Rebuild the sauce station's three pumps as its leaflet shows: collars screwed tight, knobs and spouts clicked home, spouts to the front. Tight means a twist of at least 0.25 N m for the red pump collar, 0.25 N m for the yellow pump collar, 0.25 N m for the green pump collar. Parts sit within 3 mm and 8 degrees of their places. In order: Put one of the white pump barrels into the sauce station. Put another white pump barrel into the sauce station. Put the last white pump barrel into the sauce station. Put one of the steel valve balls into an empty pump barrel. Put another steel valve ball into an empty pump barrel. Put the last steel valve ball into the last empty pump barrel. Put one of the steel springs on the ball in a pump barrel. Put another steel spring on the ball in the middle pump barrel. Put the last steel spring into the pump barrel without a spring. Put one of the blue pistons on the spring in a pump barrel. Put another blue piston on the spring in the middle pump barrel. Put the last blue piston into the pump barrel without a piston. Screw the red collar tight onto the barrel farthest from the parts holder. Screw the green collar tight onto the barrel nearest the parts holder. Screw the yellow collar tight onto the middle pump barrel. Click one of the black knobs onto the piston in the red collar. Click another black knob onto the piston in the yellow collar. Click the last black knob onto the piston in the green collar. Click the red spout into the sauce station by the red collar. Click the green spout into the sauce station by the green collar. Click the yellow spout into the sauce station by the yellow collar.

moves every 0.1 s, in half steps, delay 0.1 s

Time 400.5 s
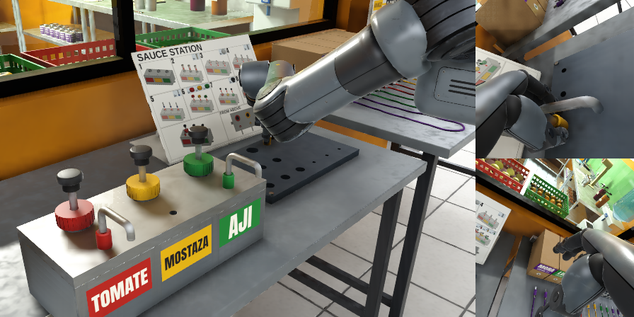C525 R588517586500600499453501588096t517487622i529606623m506607625r482607621e665531563 L525625554500600500468500405018t517471624i525437625m506437625r487460567e521567444

Li500505500m500500499
Lt501489497i500503499m500504498r500500499
Lt502478493i500506497m500507496r500500497
Lt502474491i499508496m500510496
L500496500t501481494i499508497m500508497r500500497
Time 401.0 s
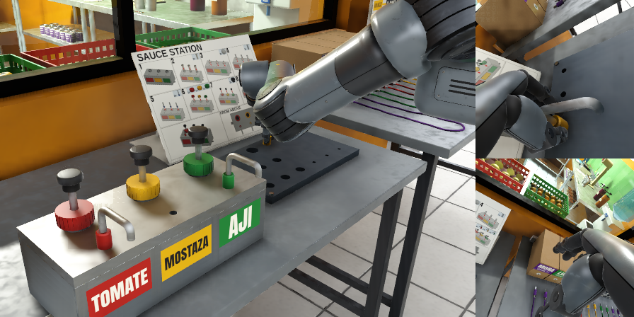C525 R588517586500600499453501588096t517487622i529606623m506607625r482607621e665531563 L525625554500600500468500405014t517469623i525440625m506439624r487460566e521567444

L500478500t501483495m500509497r500500497
L499456496t502482494m500509496r500500497
L490434479i499509497m500510496r500500497
L479420459
L467424437t502480493i499510496r500500497
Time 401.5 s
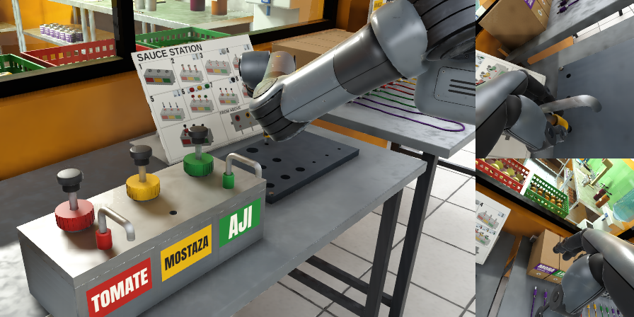C525 R588517586500600499453501588096t517487622i529606623m506607625r482607621e665531563 L524617553500600500468500405013t517468623i525439624m506438624r487460561e518565441

L460436421t503477492i499511496m500512495
L457444415t503475491i499512496r500499497
L457444413m500513494e466482421
L457446413r500499499e469478421
L457446413r500499499
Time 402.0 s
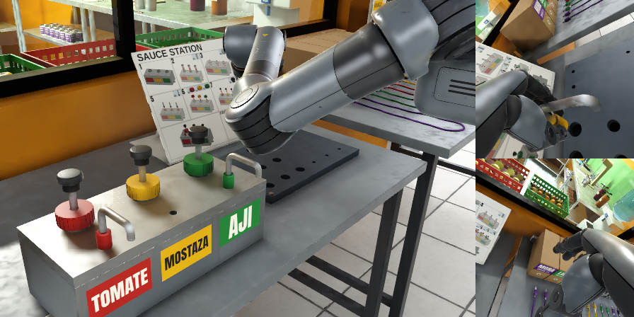C525 R588517586500600499453501588096t517487622i529606623m506607625r482607621e665531563 L514599533500600501468501405012t517468623i525439624m506438625r487459557e508563421

L456446414
L456446414
L457446413
L457446413
L457446413
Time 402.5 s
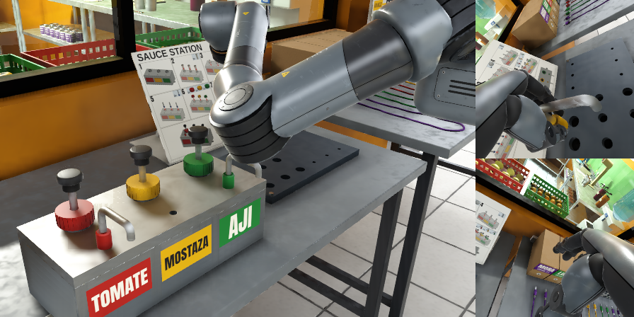C525 R588517586500600499453501588096t517487622i529606623m506607625r482607621e665531563 L502584509500600501468501405012t517468623i525439624m506439624r487458557e503556401

L457448410
L457452407
L457456407
L460460404
L461464403
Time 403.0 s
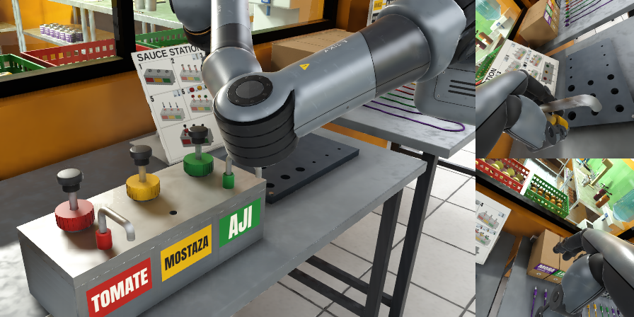C525 R588517586500600499453501588096t517487622i529606623m506607625r482607621e665531563 L491571485500600501468501405012t517468623i525439624m506439624r487458557e505547381

L461472400
L464480397499500501500
L467490394
L471502393
L475518394
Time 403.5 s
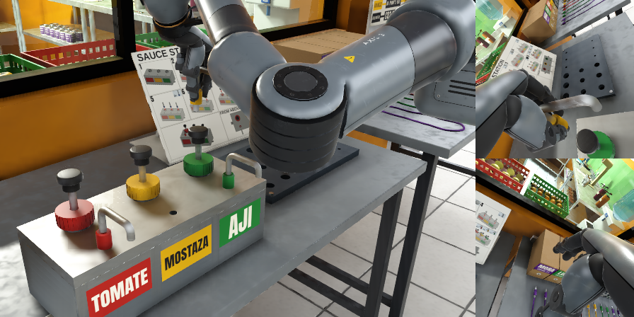C525 R588517586500600499453501588096t517487622i529606623m506607625r482607621e665531563 L481564458499600501469500405012t517468623i525439624m506439624r487458557e515540362

L480532395
L484542397
L487548400
L488556410
L490564422
